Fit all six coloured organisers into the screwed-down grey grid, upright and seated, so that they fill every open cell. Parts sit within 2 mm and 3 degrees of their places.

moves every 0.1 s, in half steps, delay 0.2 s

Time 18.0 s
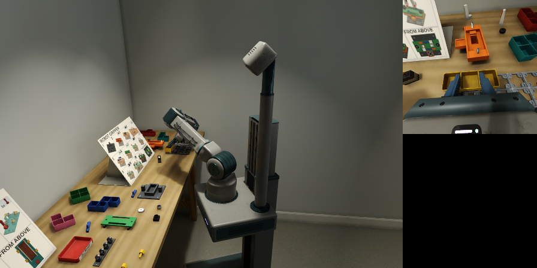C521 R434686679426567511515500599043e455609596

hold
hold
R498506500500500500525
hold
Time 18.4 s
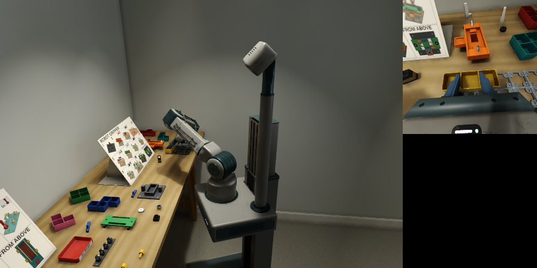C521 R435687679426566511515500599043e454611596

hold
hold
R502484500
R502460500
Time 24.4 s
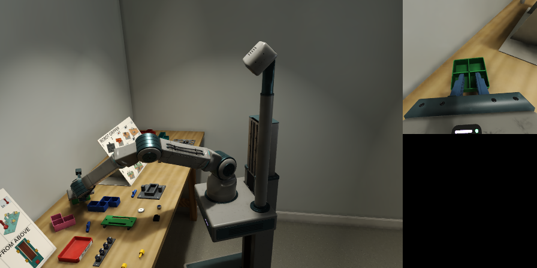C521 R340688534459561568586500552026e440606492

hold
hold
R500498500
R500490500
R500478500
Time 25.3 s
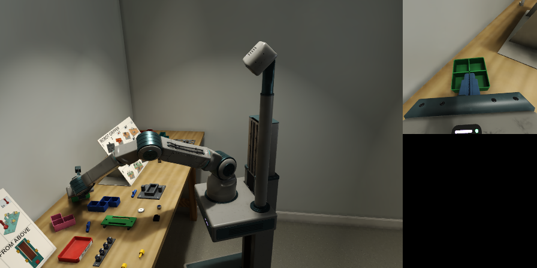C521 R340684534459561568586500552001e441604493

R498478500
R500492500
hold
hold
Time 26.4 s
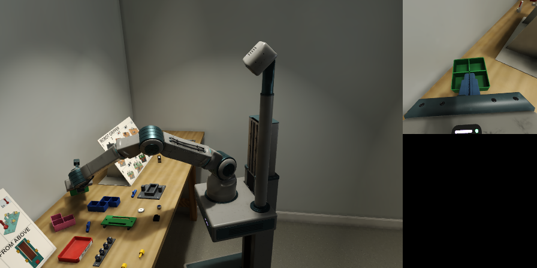C521 R340676535459561568586500552001e443600494

R522492499
R546484498500502500500
R574476495500506500500
R592474498500508500500e563446475
R604476505500510500500
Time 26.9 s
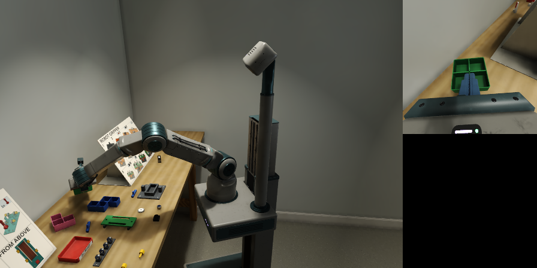C521 R347674534460561568586500551001e446596493

R607478511502512500500
R605482521502514500500
R604484531500516500500
R600484543500518500500
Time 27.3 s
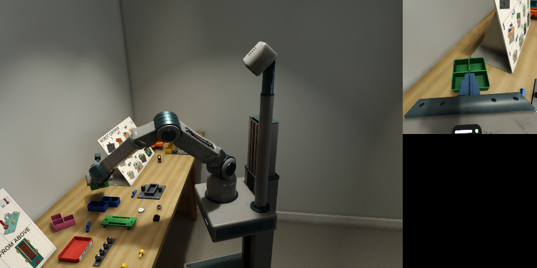C521 R372669536465560572590500543001e463581489

R597486552502520498500
R591488560502520498500e537470512
R587490568502522500500
R582492576502522500500
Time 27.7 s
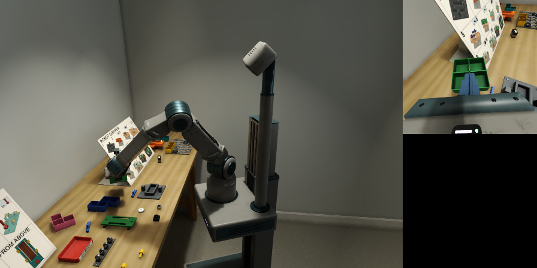C521 R390666545474560575594500533001e471574491

R574494583502522500500
R566496589500520500500
R560496591500520500500
R557498595502520498500
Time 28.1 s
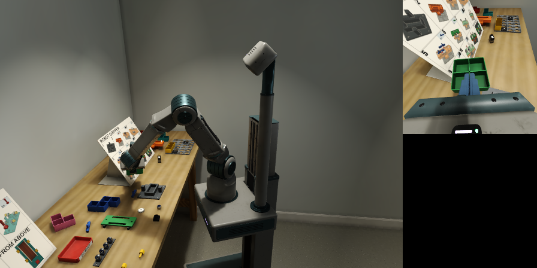C521 R407664562486559579598500518001e477569496

R551498596502520498500
R547500598502518500500
R541500600500516500500
R539502600500516500500
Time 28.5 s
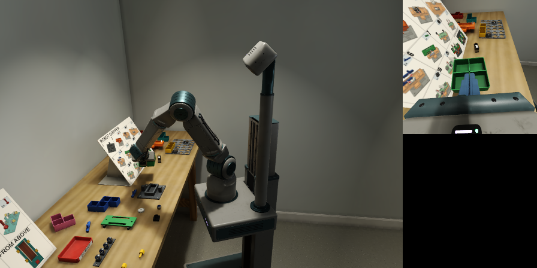C521 R419664582498559581600500503001e475567502

R535502602500516500500
R533502601502514500500e455520530
R531502603502512500500e454522534
R527504603500508500500e456520544
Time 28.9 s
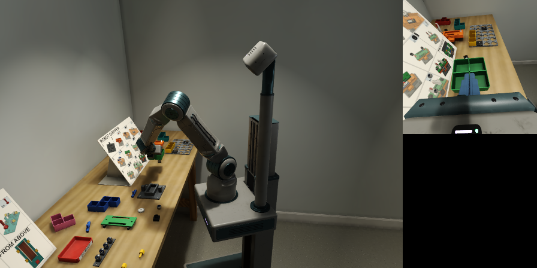C521 R427664604507559580600500491001e468569509

R525506603500506500500
R523504603
R519504603
R519506603
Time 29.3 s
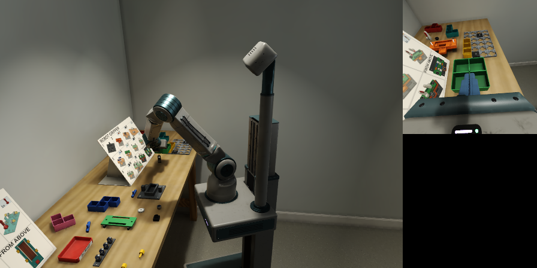C521 R433666627513559580599499485001e458573519

R517508603
R517508603500500500500
R517508603
R515508603
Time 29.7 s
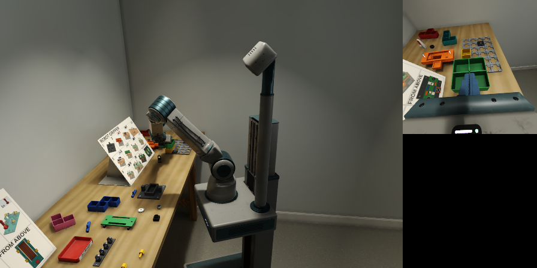C521 R437668652513559580599499484001e449580538

R515508603
R515510603
R515510603
R513510604
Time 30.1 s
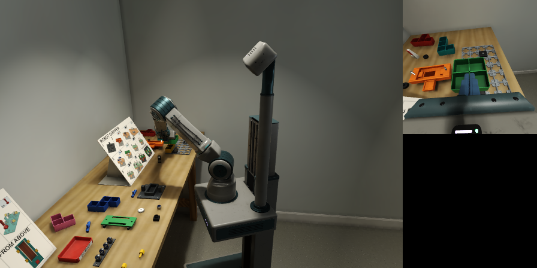C521 R440670672513559579599499484001e448583552

R513510604
R515512603
R515514599498498500500
R512514582
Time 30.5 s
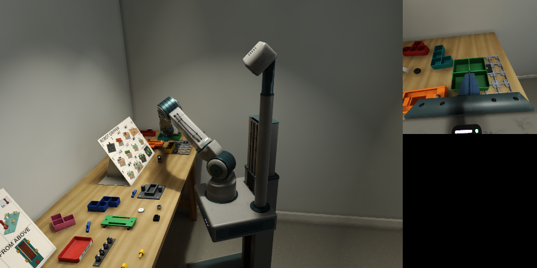C521 R444672694513560579599499484001e452589573

R509508560
R500506532
R499502516
R500502506
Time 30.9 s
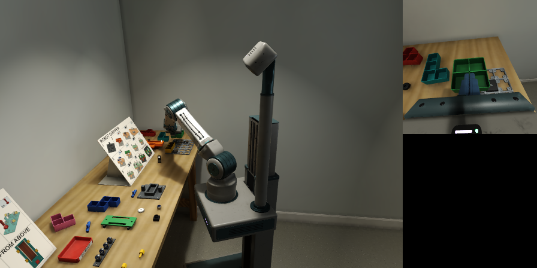C521 R447675710512561579599499485001e460595590

R498500504
R498498502
R500498500
hold
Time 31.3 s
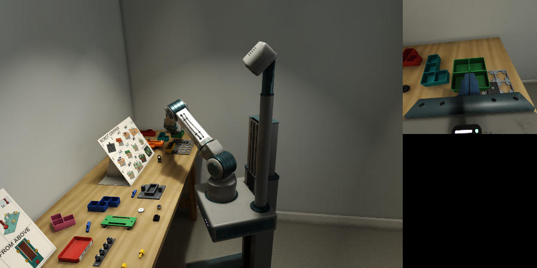C521 R446676712512560579599499485001e461597592

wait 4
R500498498
hold
hold
hold
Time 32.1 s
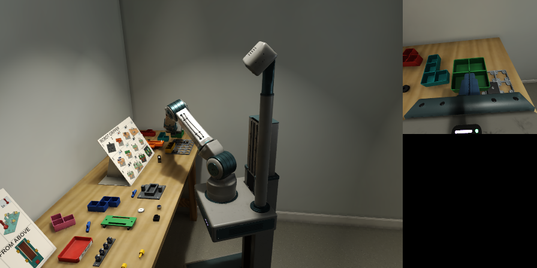C521 R447676712512560579599499485001e461596592

R502516494
R504532492500500502500
R502538494
R500534498
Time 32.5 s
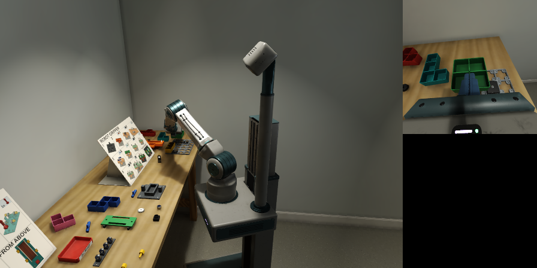C521 R447678711512561579599500485001e460597591

R500528500
R500524500
R500520500
R500516498
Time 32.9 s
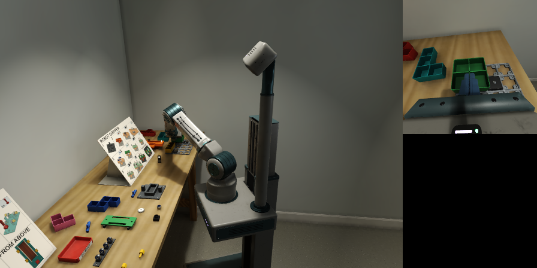C521 R447685710512560579599500485001e456601591

R500510498
hold
hold
R500508498498500500525
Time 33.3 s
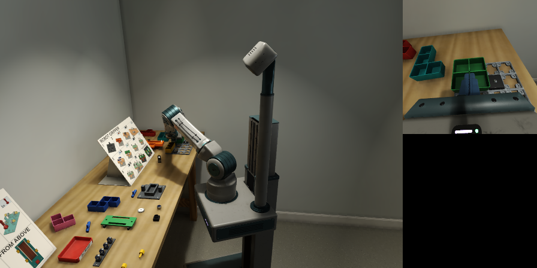C521 R447687711512560579599500485001e454604591

hold
hold
hold
R500486500
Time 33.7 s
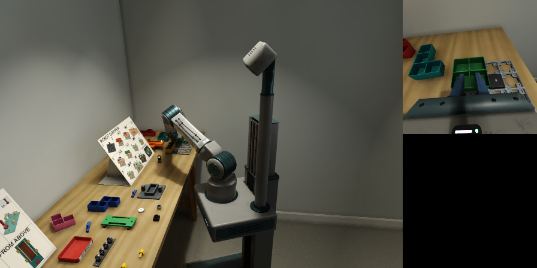C521 R447688710512560579599500485026e454604591

R502462500
R491446480500496500500
R469450443498486500500
R452460416498478500500
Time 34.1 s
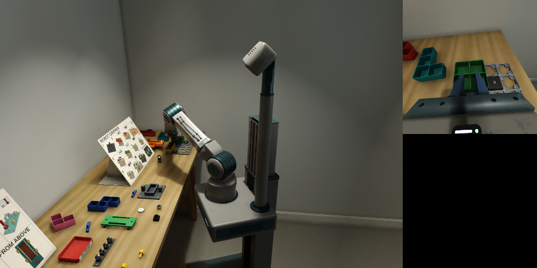C521 R447683710511561579599500486026e456601591

R450468408498476500500
R450476408498476498500
R450478406500476498500
R449478404500476500500
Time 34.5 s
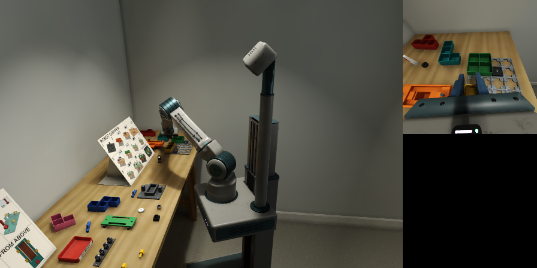C521 R436674690497562579600500504026e452589572

R449480402498476500500e482478411
R453482404498476500500
R453484404498476498500
R451488402498476498500
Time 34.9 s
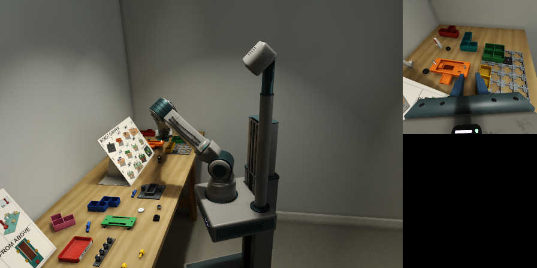C521 R427669672484562577598500520026e447586556

R455488402498476500500
R455488400498476500500
R455490400498474498500
R457492400498474498500
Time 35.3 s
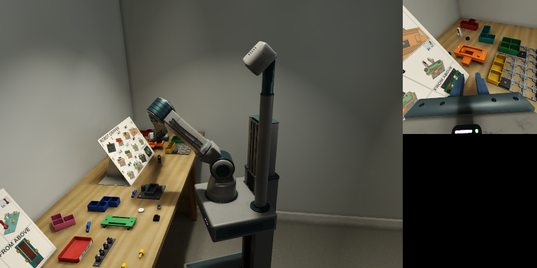C521 R416666648469563572592500539026e448580534

R459492398500476500500
R461494396500476500500
R461496396498476500500
R465498400498476500500
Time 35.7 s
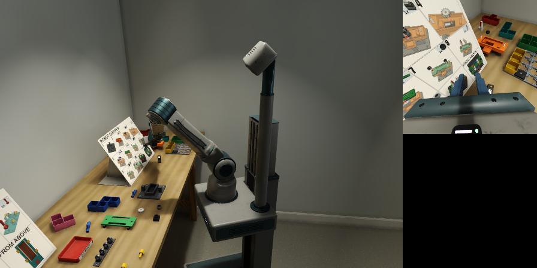C521 R408664628459563565584500554026e452578522

R465500398498476498500
R467500393500476498500
R469500393498476500500
R471502393498476500500
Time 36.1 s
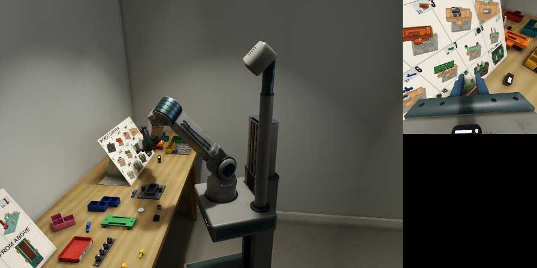C521 R400664606448564556573500568026e459575510

R471504393498476498500
R471506393500476498500
R473508393500476500500
R475508391498476500500
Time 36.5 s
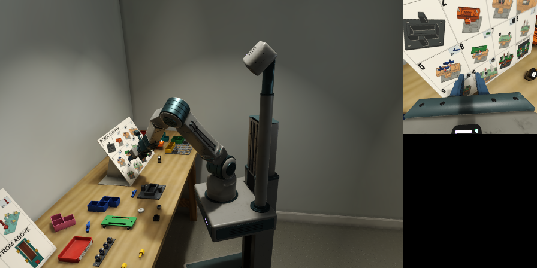C521 R394664583439565545560500580026e468573499

R477508391498476498500
R479510391500476498500
R479514391500476500500
R479514391498476500500
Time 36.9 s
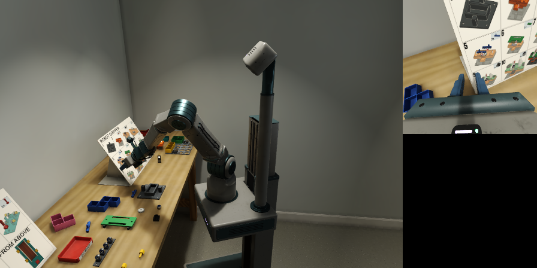C521 R389666560433566534545500589026e475573490

R481514393498476498500
R481518393500476498500
R481522393500476500500
R485522403500480500500
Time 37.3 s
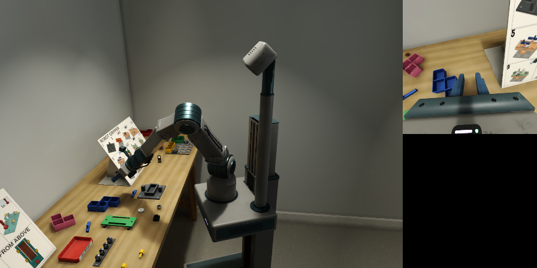C521 R384669536428566521528500596026e481574483

R489520426498484500500
R492514452498490500500e503516480
R495508476500494500500e501510488
R500504490e502504496
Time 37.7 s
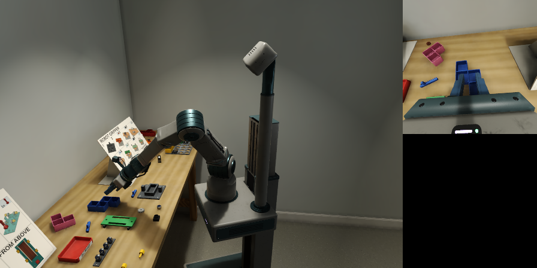C521 R381674517426567511515500599026e483580475

hold
R500500500
hold
hold
hold
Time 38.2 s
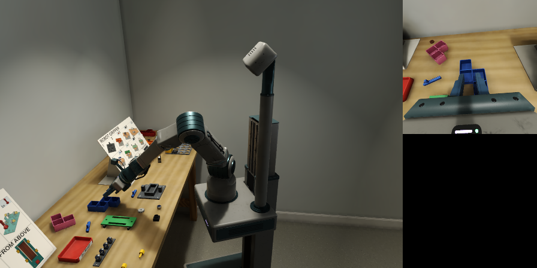C521 R381674515426566510513500599026e483580474

hold
hold
R500500502
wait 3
R484518505500500498500
R469536511
R463544514
R470542509
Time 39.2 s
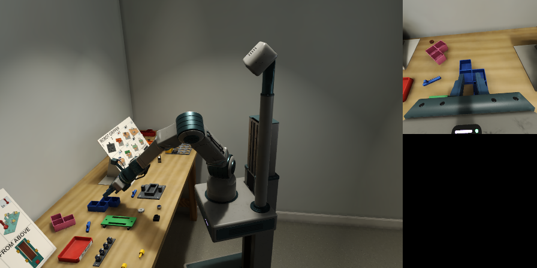C521 R379677516426567510513500599026e478583474

R482538505
R492532502
R500522500e489526482
R502512500e495516488
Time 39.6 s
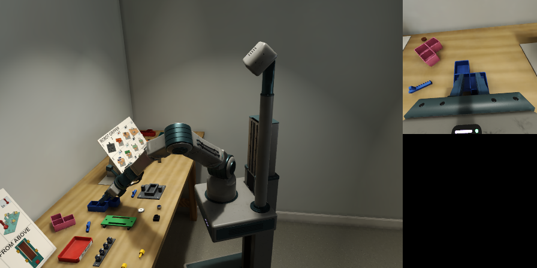C521 R374685518427567510514500599026e472590471

R500506500e498508494
Re500502498
hold
R500500500500500500474
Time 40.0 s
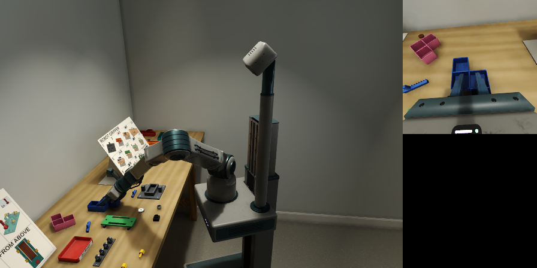C521 R373688518426567510513500599026e470594469

hold
hold
hold
R500498500
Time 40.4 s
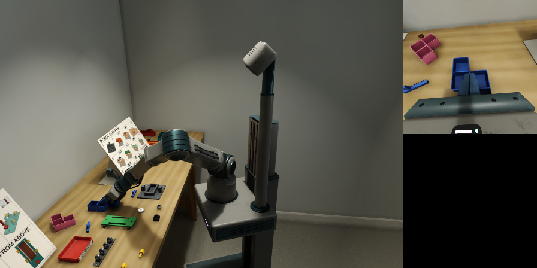C521 R373688518426567510514500599001e470594469

R500488500
R500478500
R500464500
R500456502
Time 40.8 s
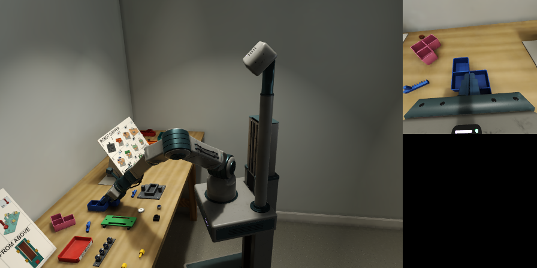C521 R373687518427567510514500599001e470593469

R500454502
R500462502
R500478500
R500492500
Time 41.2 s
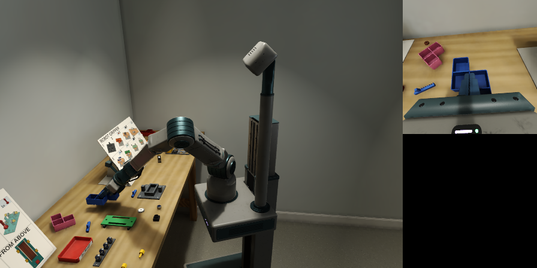C521 R373678518427567510513500599001e474585475

hold
hold
R509486516
R518470533
R529454557
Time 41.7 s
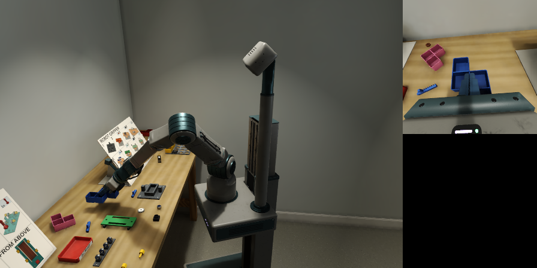C521 R373676518427567510513500599001e476582477

R535448572
R542450582
R544456586500502500500
R544460586e527460563
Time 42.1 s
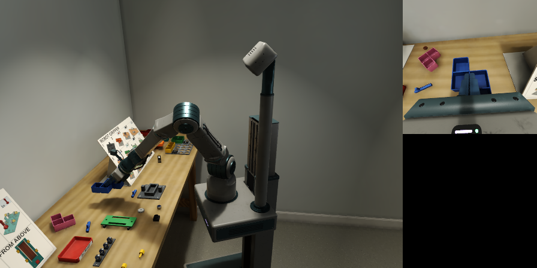C521 R380666531427567510513500599001e482570490

R544464588e527464565
R544468590e529464573
R546470592
R546472592
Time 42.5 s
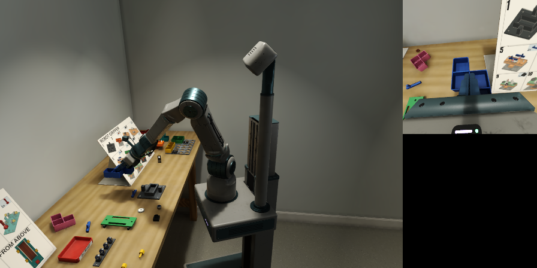C521 R390658550426567510514500599001e488561505

R548476592
R548480592
R548484592
R546486594502502500500
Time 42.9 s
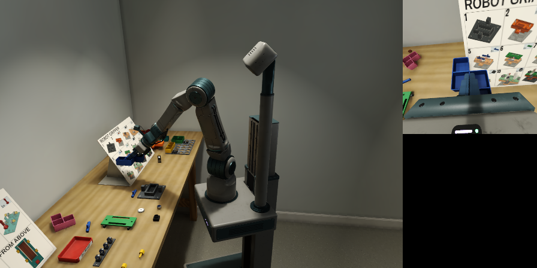C521 R398653567426567510514500599001e494557518

R546490594e485502521
R548492592e465508512
R548496592
R548500592
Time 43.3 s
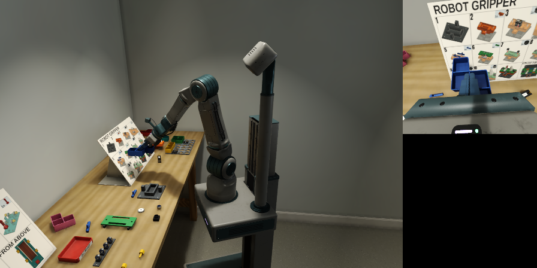C521 R409650587426567511514500599001e496555528

R546502594
R546506594
R548510594
R550512592e435534563
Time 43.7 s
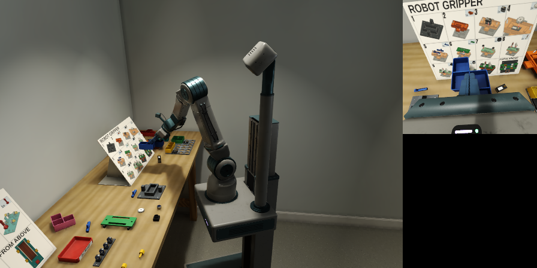C521 R419649607426567511514500599001e484558533

R548516592
R546520592
R548522592
R548524590
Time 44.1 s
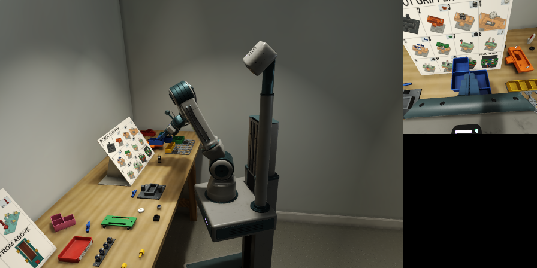C521 R429652627426567510514500599001e470565546

R546528588e478550589
R546532588e484554589
R544534588e494554590
R544536586e502554588
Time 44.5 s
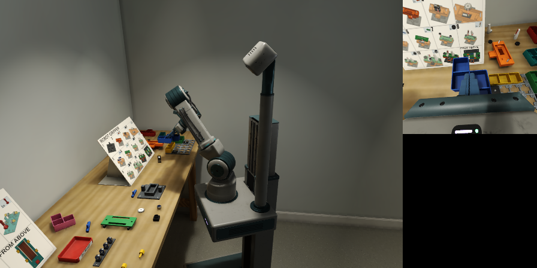C521 R440658649426566510514500599001e463578571

R544540584e510558586
R542546582e516562583
R542548576e520560577
R533544561
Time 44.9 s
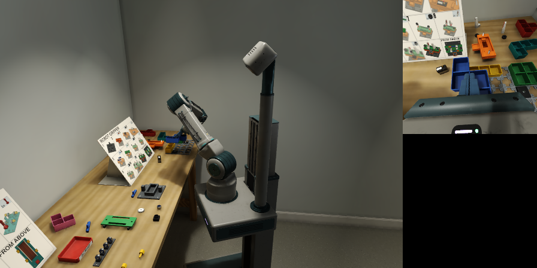C521 R449665665426566510514500599001e464587585

R522536541
R511522522
R505512512
R502504506
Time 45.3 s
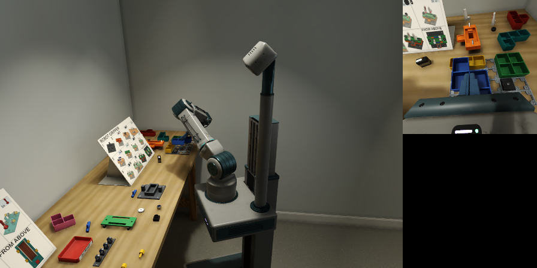C521 R456676679426566511515500599001e468600600

hold
hold
R500500500
hold
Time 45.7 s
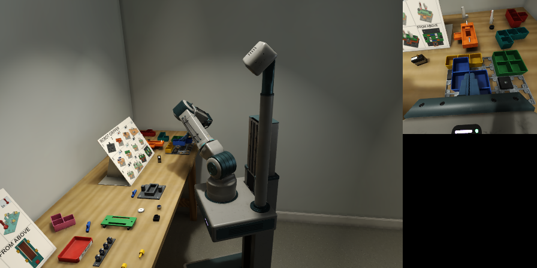C521 R456677681426566511515500599001e469600601

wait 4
R502500498
hold
hold
hold
R496504502
R494508502
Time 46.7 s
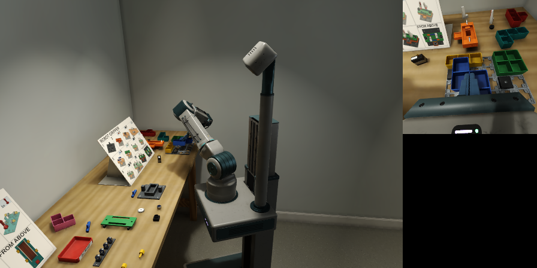C521 R457677680426566511515500599001e469600601

R496516502
R498520500
R500526500
R500528500
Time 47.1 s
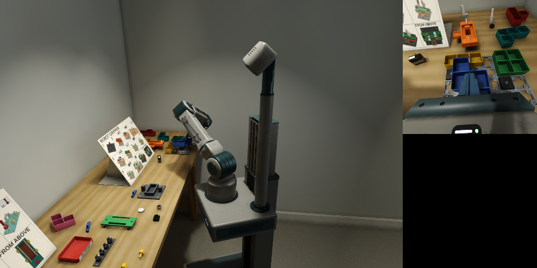C521 R456680681426566511515500599001e468602602

R500526500
R500524500e492518506
R500520500
R500516500
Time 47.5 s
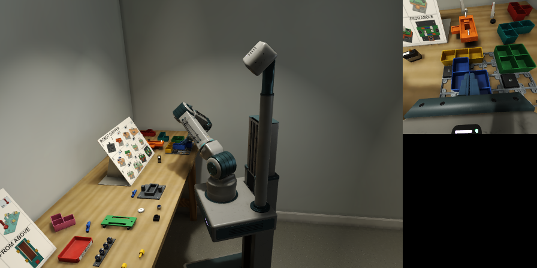C521 R456686681426566511515500599001e468605603

R500510500
hold
hold
R500506500500500500525
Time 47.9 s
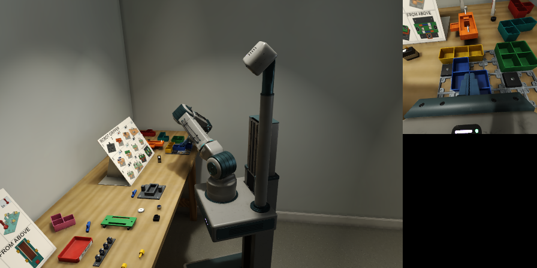C521 R456687681426566511515500599001e467606604

hold
hold
R500500498
R500486498
R500462498
